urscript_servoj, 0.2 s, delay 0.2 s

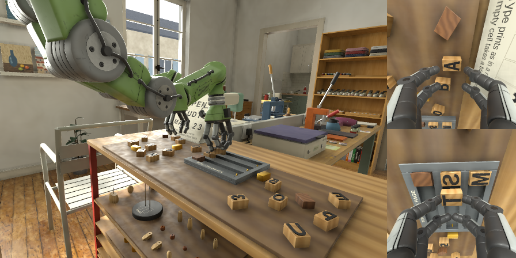R joints -18 18 32 59 113 143 132, 569 -87 69, 2 -17 -98, 99 10 0, 34, tips 18 -24 147, 18 26 147, -18 8 141, -18 -8 141. L joints 10 23 30 51 142 132 -50, 607 246 57, 2 -17 -98, 100 10 0, 44, tips 18 30 147, 18 -30 147, -18 -29 146, -18 29 146. Torso joints 707. Base. Camera 42 -614 285, 60 78 -20, 80 -60 3
servoj([-0.3098, 0.3158, 0.5573, 1.0302, 1.9748, 2.4969, 2.3027]) # right
rq_move(186) # right
set_thumb([0.018, -0.024, 0.147]) # right
set_index([0.018, 0.026, 0.147]) # right
set_middle([-0.018, 0.008, 0.141]) # right
set_ring([-0.018, -0.008, 0.141]) # right
servoj([0.1740, 0.4077, 0.5215, 0.8890, 2.4779, 2.3056, -0.8737]) # left
rq_move(166) # left
set_thumb([0.018, 0.030, 0.147]) # left
set_index([0.018, -0.030, 0.147]) # left
set_middle([-0.018, -0.029, 0.146]) # left
set_ring([-0.018, 0.029, 0.146]) # left
set_torso([0.707])
set_base([0.000, 0.000, 0.0000])

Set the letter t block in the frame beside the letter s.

servoj([-0.3095, 0.3197, 0.5354, 1.0363, 1.9931, 2.4737, 2.3220]) # right
rq_move(215) # right
set_thumb([0.018, -0.010, 0.142]) # right
set_index([0.018, 0.005, 0.140]) # right
servoj([0.1737, 0.4114, 0.4990, 0.8904, 2.4979, 2.2748, -0.8475]) # left
rq_move(162) # left
set_index([0.018, -0.031, 0.147]) # left
set_middle([-0.018, -0.031, 0.146]) # left
set_ring([-0.018, 0.031, 0.146]) # left
set_base([0.000, 0.000, -0.0002])
